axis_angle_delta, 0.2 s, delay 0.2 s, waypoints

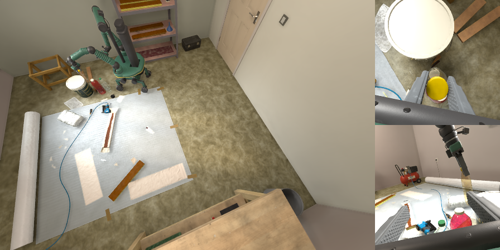R 382 16 523, 27 96 -7, 96 -27 6, 110. L 611 297 512, 29 -11 -95, -35 -94 0, 35. Base. Camera -1017 1707 2059, -2 -39 -92, -100 -5 5

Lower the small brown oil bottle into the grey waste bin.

right position: 0.0 0.0 0.0; rotation: -0.88 -0.29 -0.38 0.1
left position: -1.6 -4.4 2.3; rotation: -0.21 -0.24 -0.95 4.3; gripper: 3.2
base: 0.0 0.0 0.0
